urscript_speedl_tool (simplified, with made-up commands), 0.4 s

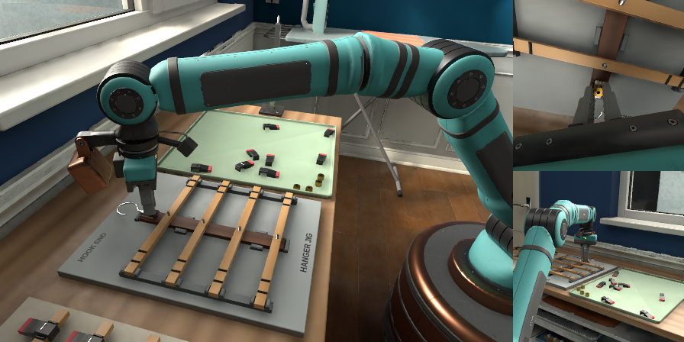R -188 417 505, 0 100 0, 22 -1 -98, 14. Base. Camera 467, 2 55 84, 100 -4 0

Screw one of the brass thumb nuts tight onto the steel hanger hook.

speedl(in_tool([-0.001, 0.000, 0.000, 0.01, 0.00, 2.08]), a=5)
rq_move(233)
set_base([0.000, 0.000, 0.000])
